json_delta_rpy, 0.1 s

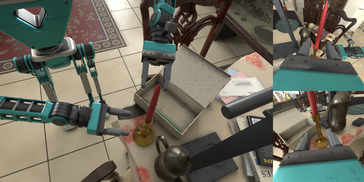R 532 206 125, 40 89 -21, 91 -41 0, 58. L 503 301 273, 84 -45 -30, -47 -89 1, 52. Camera 724 136 662, -47 24 -85, 36 93 6

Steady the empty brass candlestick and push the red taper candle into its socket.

{"right": {"position": {"x": 0.0, "y": 0.1, "z": 0.0}}, "left": {"position": {"x": -4.0, "y": 2.9, "z": 2.6}}}
